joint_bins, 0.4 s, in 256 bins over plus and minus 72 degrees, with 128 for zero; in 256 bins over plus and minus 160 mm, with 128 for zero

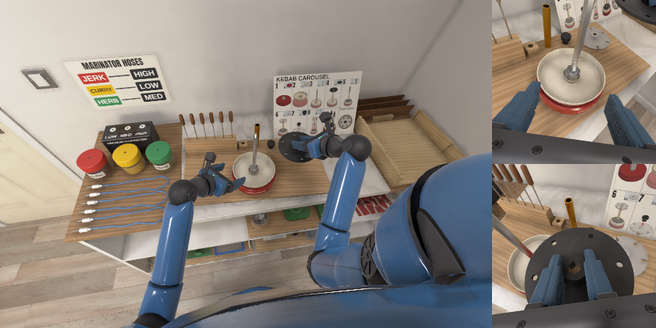R joints 36 5 124 38 -91 141, 525 -367 1132, 76 22 -62, 29 -96 1, 29. L joints -27 5 110 27 -66 150, 511 -109 1076, 45 -70 -56, -84 -54 0, 85. Torso joints 793. Base. Camera 100 -24 1709, 56 -19 -81, -32 -95 0

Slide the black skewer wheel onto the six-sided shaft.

117 147 129 140 105 134 51 128 128 128 128 128 128 230 128 128 128 128
